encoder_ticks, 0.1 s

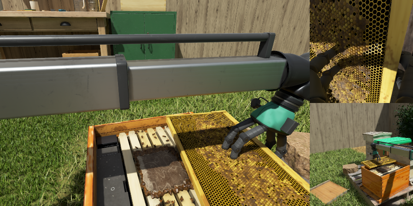R joints 86 251 282 2 -114 5, 125 -910 467, 0 41 -91, 0 -91 -41, 106, tips 18 -58 147, 18 64 146, -18 64 146, -18 -55 146. Torso joints 362. Camera -214 -612 785, 90 -14 -41, -15 -99 0
3023,251,282,2067,752,2102,106,18,-58,147,18,64,146,-18,64,146,-18,-55,146,362

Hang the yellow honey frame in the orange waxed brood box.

3023,249,280,2068,758,2102,13,18,-17,142,18,0,137,-18,0,137,-18,5,130,363
